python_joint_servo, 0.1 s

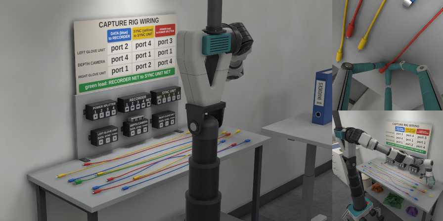R joints 48 48 -63 40 61 -67 -11, 521 -705 8, -6 -25 -97, 99 8 -8, 4, tips 0 -13 196, 3 5 194, -5 5 196. Torso joints 486. Base. Camera -1193 1428 843, 68 -69 -26, -71 -70 1
arm.servo_j([0.841, 0.845, -1.093, 0.701, 1.057, -1.176, -0.192])
arm.gripper.move(0.004)
arm.move_thumb(0.000, -0.013, 0.196)
arm.move_index(0.003, 0.005, 0.194)
arm.move_middle(-0.005, 0.005, 0.196)
torso.move(0.486)
base.move(0.000, 0.000, 0.000)

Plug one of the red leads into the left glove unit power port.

arm.servo_j([0.832, 0.855, -1.088, 0.722, 1.059, -1.173, -0.186])
arm.gripper.move(0.030)
arm.move_thumb(0.000, 0.013, 0.186)
arm.move_index(-0.021, -0.013, 0.180)
arm.move_middle(0.023, -0.013, 0.179)
